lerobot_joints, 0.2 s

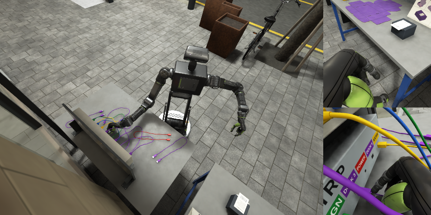R joints 30 18 20 66 -42 -63 120, 552 -618 55, 65 -38 -66, -51 -86 -1, 0, tips 16 39 123, 16 54 125, 6 43 71, -9 40 62, -21 39 57. L joints -43 59 48 122 60 -53 64, 398 459 180, 40 -44 -80, -74 -67 0, 18, tips 15 -24 124, 15 -70 125, 7 -43 74, -10 -41 66, -21 -39 59. Torso joints 457. Base. Camera 1047 -156 1310, -57 -3 -82, -16 98 8
{"right_j1.pos": 29.8, "right_j2.pos": 17.9, "right_j3.pos": 20.1, "right_j4.pos": 65.5, "right_j5.pos": -41.8, "right_j6.pos": -63.0, "right_j7.pos": 120.3, "right_grip.pos": 0, "right_thumb_x.pos": 15.9, "right_thumb_y.pos": 39.5, "right_thumb_z.pos": 123.1, "right_index_x.pos": 16.4, "right_index_y.pos": 53.7, "right_index_z.pos": 124.5, "right_middle_x.pos": 6.3, "right_middle_y.pos": 43.3, "right_middle_z.pos": 70.7, "right_ring_x.pos": -9.5, "right_ring_y.pos": 40.1, "right_ring_z.pos": 62.3, "right_little_x.pos": -20.9, "right_little_y.pos": 39.5, "right_little_z.pos": 56.5, "left_j1.pos": -43.2, "left_j2.pos": 58.6, "left_j3.pos": 48.1, "left_j4.pos": 121.5, "left_j5.pos": 60.3, "left_j6.pos": -52.6, "left_j7.pos": 64.1, "left_grip.pos": 19, "left_thumb_x.pos": 15.2, "left_thumb_y.pos": -23.9, "left_thumb_z.pos": 124.3, "left_index_x.pos": 15.2, "left_index_y.pos": -70.0, "left_index_z.pos": 125.4, "left_middle_x.pos": 6.5, "left_middle_y.pos": -43.5, "left_middle_z.pos": 73.9, "left_ring_x.pos": -9.7, "left_ring_y.pos": -40.7, "left_ring_z.pos": 66.2, "left_little_x.pos": -21.0, "left_little_y.pos": -39.1, "left_little_z.pos": 59.4, "t1.pos": 457.1, "forward.pos": 0.0, "left.pos": 0.0, "turn_left.pos": 0.0}

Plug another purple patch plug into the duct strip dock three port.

{"right_j1.pos": 30.3, "right_j2.pos": 18.0, "right_j3.pos": 20.0, "right_j4.pos": 64.7, "right_j5.pos": -41.9, "right_j6.pos": -62.7, "right_j7.pos": 120.4, "right_grip.pos": 0, "right_thumb_x.pos": 16.8, "right_thumb_y.pos": 50.0, "right_thumb_z.pos": 119.6, "right_index_x.pos": 18.9, "right_index_y.pos": 41.3, "right_index_z.pos": 120.0, "right_middle_x.pos": 6.3, "right_middle_y.pos": 43.3, "right_middle_z.pos": 68.4, "right_ring_x.pos": -9.5, "right_ring_y.pos": 40.1, "right_ring_z.pos": 59.6, "right_little_x.pos": -20.5, "right_little_y.pos": 40.0, "right_little_z.pos": 54.5, "left_j1.pos": -43.1, "left_j2.pos": 58.6, "left_j3.pos": 48.1, "left_j4.pos": 121.5, "left_j5.pos": 60.3, "left_j6.pos": -52.6, "left_j7.pos": 64.2, "left_grip.pos": 18, "left_thumb_x.pos": 15.4, "left_thumb_y.pos": -23.9, "left_thumb_z.pos": 124.2, "left_index_x.pos": 15.1, "left_index_y.pos": -70.1, "left_index_z.pos": 125.3, "left_middle_x.pos": 6.5, "left_middle_y.pos": -43.5, "left_middle_z.pos": 74.0, "left_ring_x.pos": -9.7, "left_ring_y.pos": -40.7, "left_ring_z.pos": 66.3, "left_little_x.pos": -21.6, "left_little_y.pos": -39.1, "left_little_z.pos": 59.5, "t1.pos": 457.0, "forward.pos": 0.0, "left.pos": 0.1, "turn_left.pos": 0.0}
